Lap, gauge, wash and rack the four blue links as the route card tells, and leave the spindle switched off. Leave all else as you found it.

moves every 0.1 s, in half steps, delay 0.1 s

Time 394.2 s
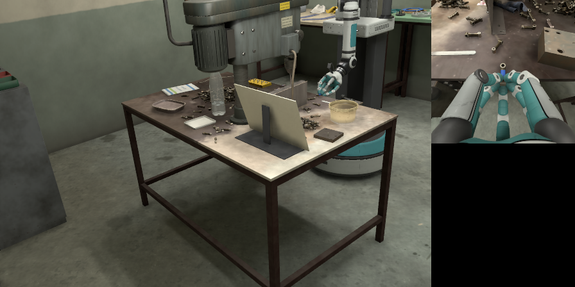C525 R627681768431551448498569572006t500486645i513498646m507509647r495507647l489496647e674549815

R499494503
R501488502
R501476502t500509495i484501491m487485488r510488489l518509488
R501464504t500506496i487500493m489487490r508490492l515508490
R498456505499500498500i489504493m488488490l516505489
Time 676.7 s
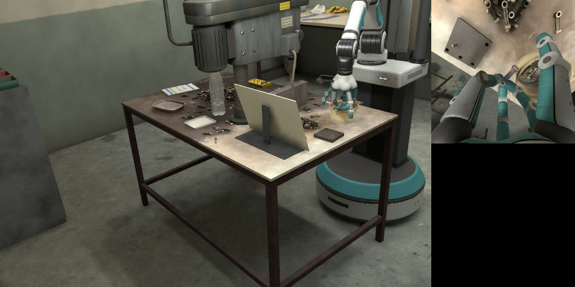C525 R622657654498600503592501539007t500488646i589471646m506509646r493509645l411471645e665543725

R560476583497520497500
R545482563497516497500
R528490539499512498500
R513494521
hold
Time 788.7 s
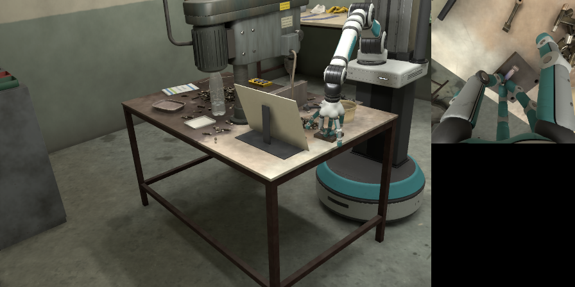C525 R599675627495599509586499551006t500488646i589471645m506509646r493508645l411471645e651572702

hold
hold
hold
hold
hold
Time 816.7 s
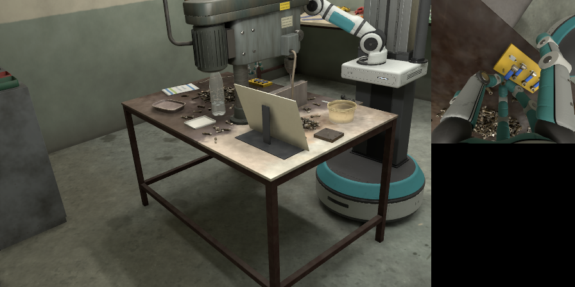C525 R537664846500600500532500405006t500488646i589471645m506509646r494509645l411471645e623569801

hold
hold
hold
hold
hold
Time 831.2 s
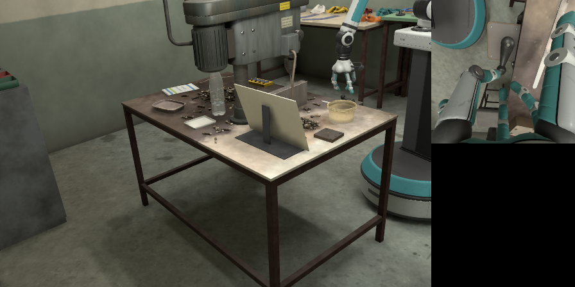C525 R647668746500600500402500520029t500478646i612464630m513518647r487518647l387463629e696516756

hold
R501498504
R502500506
hold
R501498502
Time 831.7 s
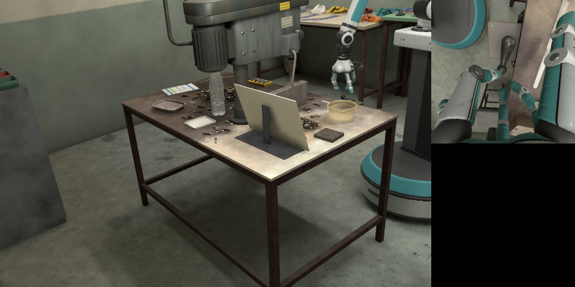C525 R647668747500600500402500520029t500478646i612464630m513518647r487518647l387463629e696516756

R501498502
hold
hold
hold
hold
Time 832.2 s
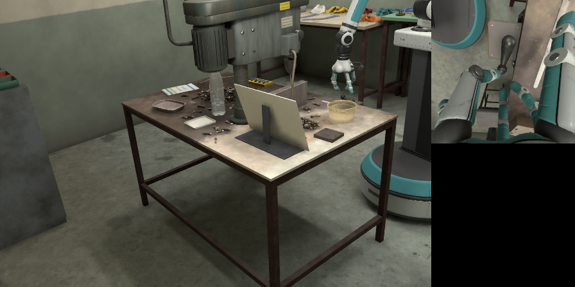C525 R647668747500600500402500520029t500478646i612464630m513518647r487518647l387463629e696516756

hold
hold
hold
hold
hold
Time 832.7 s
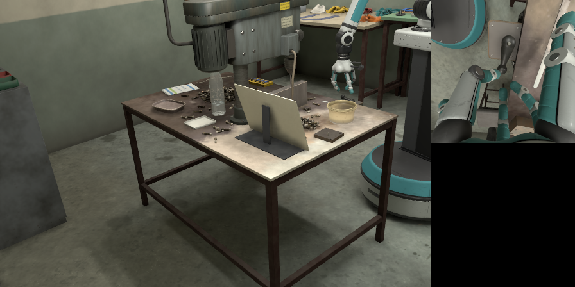C525 R647668747500600500402500520029t500478646i612464630m513518647r487518647l387463629e696516756

hold
hold
hold
hold
hold
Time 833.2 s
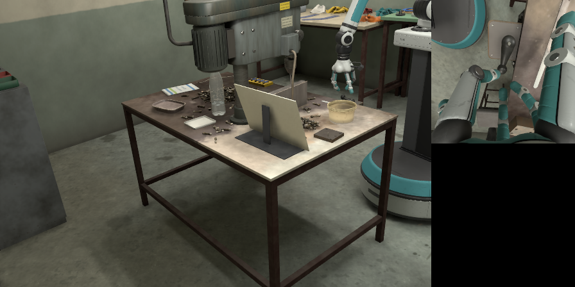C525 R647668747500600500402500520029t500478646i612464630m513518647r487518647l387463629e696516756

hold
hold
hold
hold
hold
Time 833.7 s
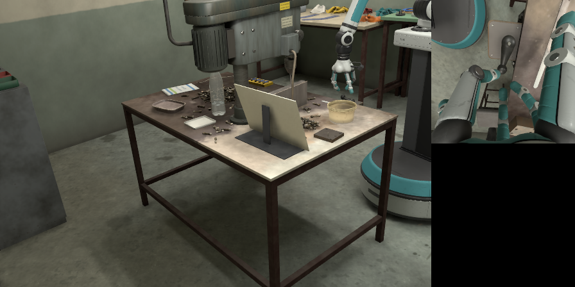C525 R647668747500600500402500520029t500478646i612464630m513518647r487518647l387463629e696516756

hold
hold
hold
hold
hold
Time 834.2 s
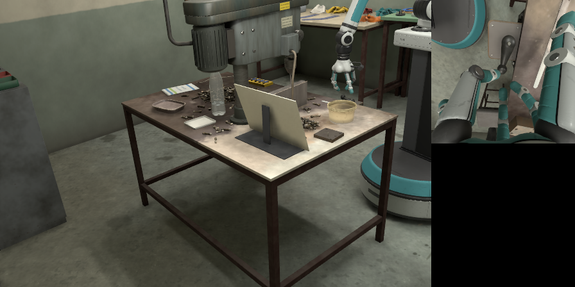C525 R647668747500600500402500520029t500478646i612464630m513518647r487518647l387463629e696516756

hold
hold
hold
hold
hold
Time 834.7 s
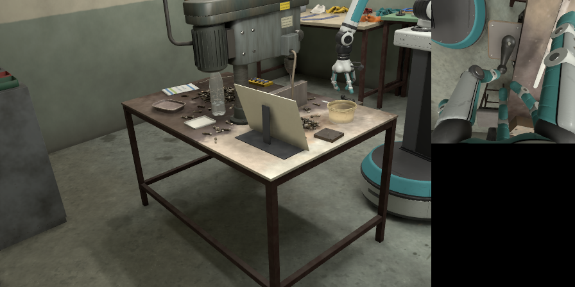C525 R647668747500600500402500520029t500478646i612464630m513518647r487518647l387463629e696516756

hold
R504508499
R508522497
R509534497
R508538497
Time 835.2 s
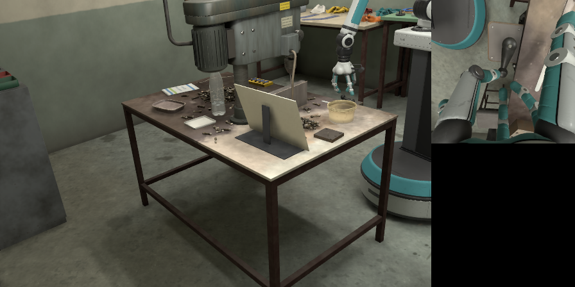C525 R648671746500600500402500520029t500478646i612464630m513518647r487518647l387463629e695518755

R506534498
R502526499
R501512502
R501502502
hold
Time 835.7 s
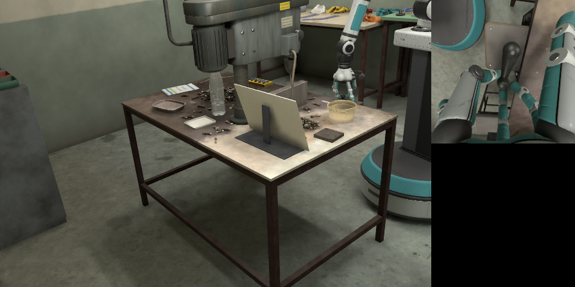C525 R649679746500600500402500520029t500478646i612464630m513518647r487518647l387463629e690523754

Rt500501500i501499499m499499500r502498500
R501500502t500505500m497496500r503495500
hold
Rt500505500i501500499m497496500r503496499
Rt500504498m498497498r503496497l501500501
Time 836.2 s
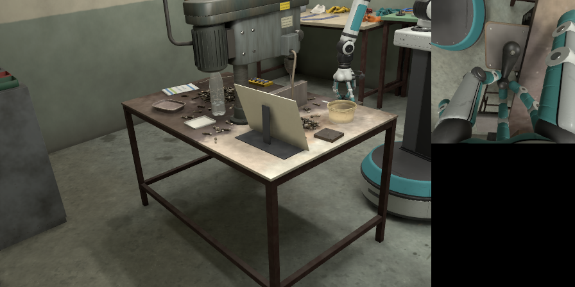C525 R649679746500600500402500520022t500481647i612463630m511515647r489516648l387463629e690523754

Rt500511493i497501502m494492494r507490493l505501504
Rt500513492i494502505m493490493r508489493l506502505
R508498504t500508495i493502506m495493495r506492495l506502505
R516496505t500508495i495502504l506502505
R529498509t500509494i497501502m494492494r506491494l506502505
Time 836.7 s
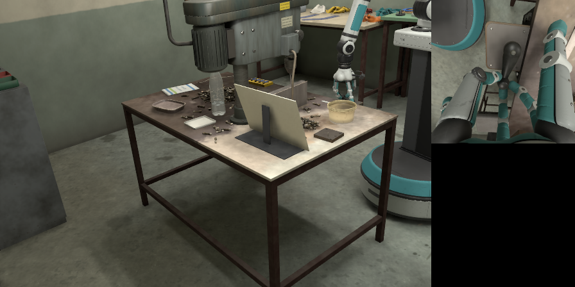C525 R649679746500600500402500520020t500483646i604466637m511515646r489515647l392465633e690523754

R541498509t500510494i497501502m492488492r508488492l506502505
R546498505t500511494i497501502m490483489r510484490l506502504
R544498500t500513492i496501503m490481488r515484487l506502504
R537500498t500514492m493481489r518486487l505502503
R528500495m495480489r520489487l505502503
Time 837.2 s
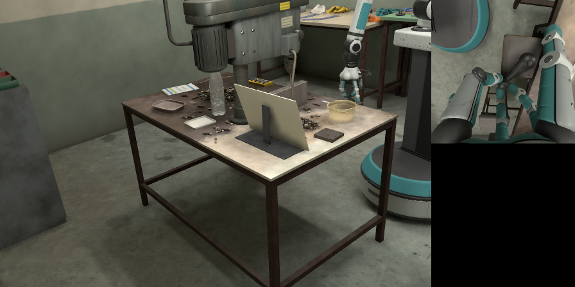C525 R658679747499600500402499521018t500486643i599468641m506517645r485511646l402468641e693520754

R514500497i501500499m497481490r521491489l504501502
R501500502t500510495m498485493r513491492
Rt500503498i501500499m499495498r505498498l499500499
R500502500t500499500i501499499m499500500r499501500l497499498
Rm500501500
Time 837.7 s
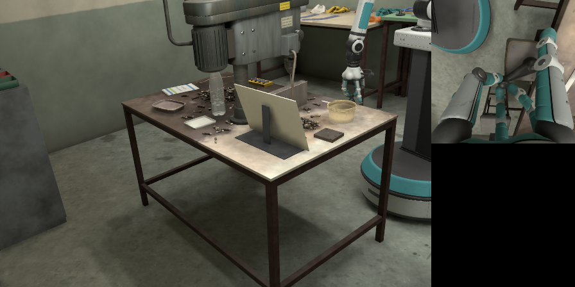C525 R660678747500600500402500521018t500485644i595469643m506517645r485509646l406469643e693520754

Rt500499500r500501500
Rm501501500r500502500l499500500
Rt500499500m502501500
Rr500502500
hold
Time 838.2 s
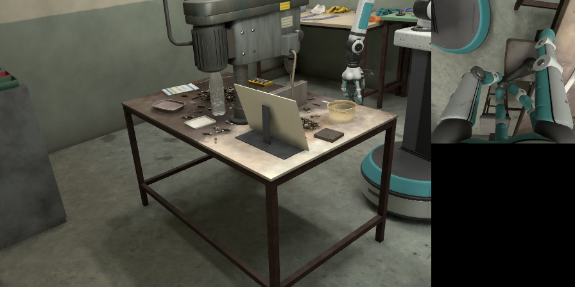C525 R660679747500600500402500520022t500483644i594469644m506519645r483511646l403469641e693520754

R503494501t500500499
R503484501
R501466502
R500454500t500498502i508498495m502499501r501503501l493498495
R500456500t500497503i514496490m504499501r502505501l490496492
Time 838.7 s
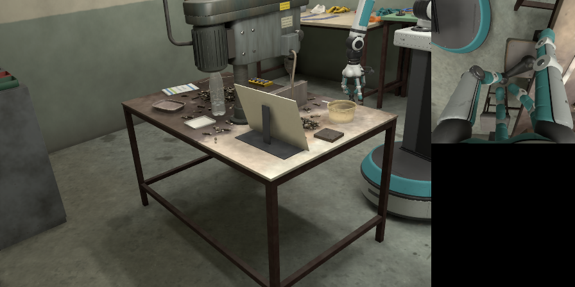C525 R660674747500600500402500520023t500483643i594469644m507519645r483512646l403469641e696517755

R503466501t500496503i511497492m505499501r503505501l489496492
R503480501i512496490l490497492
Rt500498501
Rl497499497
Rt500499500i506498494m501500500r500501500l497499497
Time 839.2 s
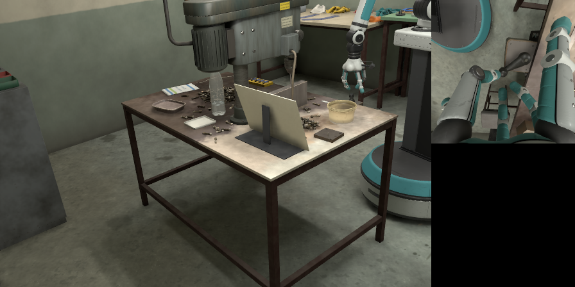C525 R660668747500600500402500520027t500479646i608465634m512518647r486517647l390465632e701512756

R498498501i504499496
R487488492500496500500
R471480478500486500500i504499496
R449484456500460500500i504499496l497499497
R430494437500434500500
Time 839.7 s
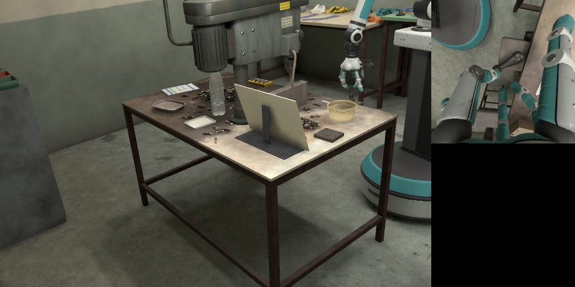C525 R656665743500600500401500511029t500478646i609464633m513518647r486518647l389464631e702512755

R423500429500420500500
R423502429500416500500
R436502442500430500500
R454502459498450501500
R476500481498472501500
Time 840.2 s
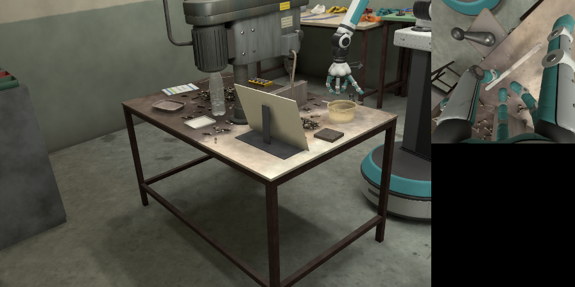C525 R636666725500600501416501445029t500478646i609465633m513518647r486518647l389464631e694521746

hold
hold
hold
Rt500499500m500501500r500501500
Rt500490503m506508503r495508503
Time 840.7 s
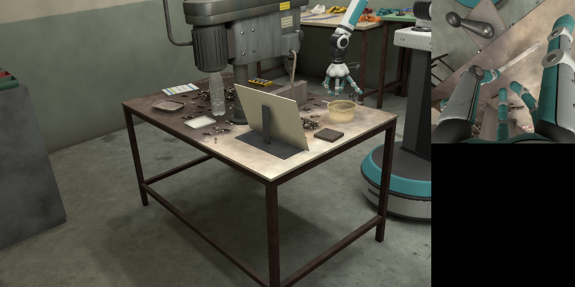C525 R634666724500600500421500439029t500478646i609465633m513518647r486518647l389464631e693523745

Rt500469507m519526507r482526507
Rt500452505m531542504r472539505
Rt500446498m533545497r473537500
Rt500462493m523532493r476533493
Rt500479494
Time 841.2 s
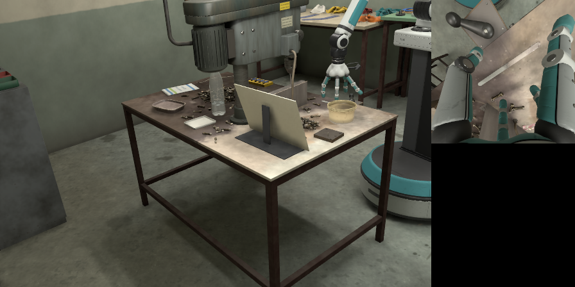C525 R634666724500600500421500439133t500423651i609465633m545561651r459557652l389464631e693523745

Rm505507497
hold
hold
Rt500506500m499499500r501499500l499499498
Rt500511500m497495500r503496500
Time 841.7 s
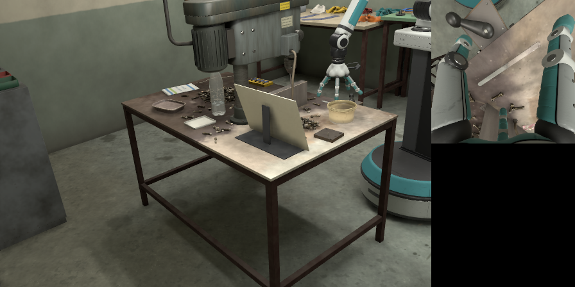C525 R634666724500600500421500439158t500410647i609465633m553573647r448572647l389464631e693523745

Rt500512500m495493500r505493500
Rt500510500m494492500r506492500
Rt500507500m494492500r506492500
Rt500505500m494492500r506491500
Rt500504500m494491500r506491500
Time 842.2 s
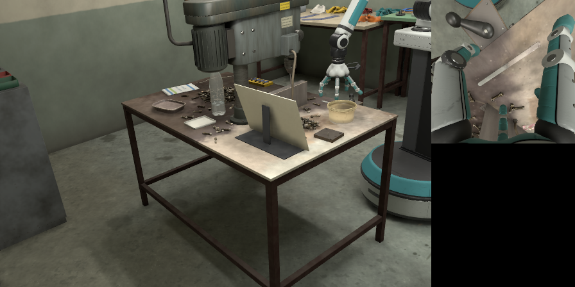C525 R634666724500600500421500439135t500426647i609465633m545562647r455562647l392464633e693523745

Rt500504500m494491500r506491500
Rt500506500m493491500r506491500
Rt500507500m493491500r507491500
Rt500507500m493491500r507491500
Rt500507500m493491500r507491500
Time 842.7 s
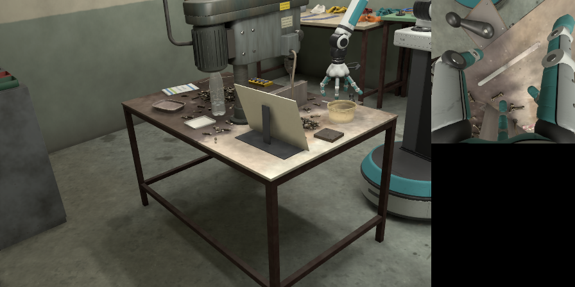C525 R634666724500600500421500439107t500435647i609465633m535548647r465548647l392464633e693523745

Rt500508500m493491500r507491500
Rt500508500m493491499r507491499
Rt500508500m493490495r507490495
Rt500509500m493490491r507490491
Rt500510500m494491489r506491489
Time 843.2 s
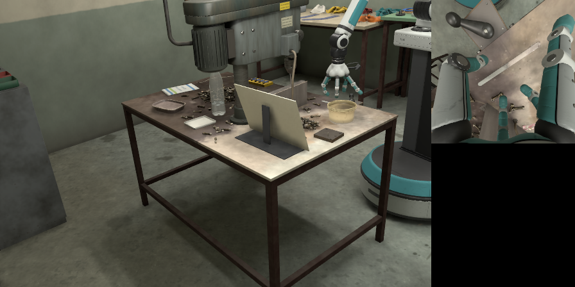C525 R634666724500600500421500439076t500446647i609465633m525534644r475534644l392464633e693523745

Rt500511496m494492490r506492490
Rt500511492m494492494r506492494
Rt500511489m494492497r506492497
Rt500510489m496495499r504495499
Rt500510493m497496500r503496500
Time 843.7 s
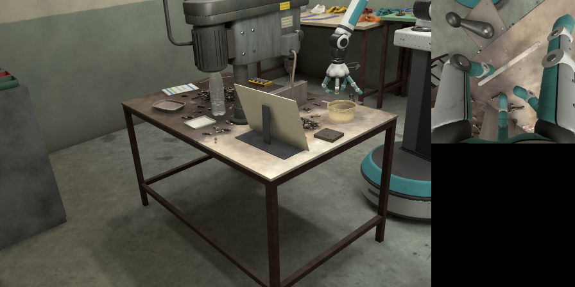C525 R634666724500600500421500439043t500464638i609465633m515521633r485521633l392464633e693523745

Rt500509497m498496500r502497500
Rt500508499m498497500
Rt500506500r501498500
Rt500505500
Rt500503499i503499497m499499499r501499499l496499496
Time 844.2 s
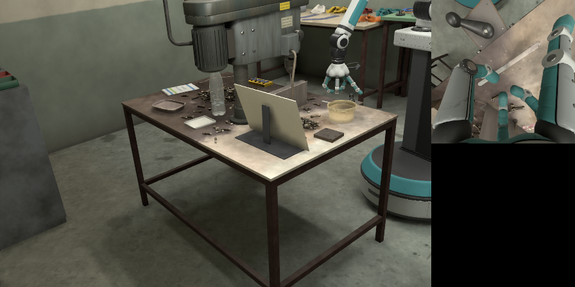C525 R634666724500600500421500439028t500477633i609465633m513517633r487517633l392464633e693523745

Rt500501500i504499496m499500500r501500500
R501500502t500501500i502499498m500501500l498500498
Rm500500501
R501500502m501500500l495499496
R501500504i504499496r499500500
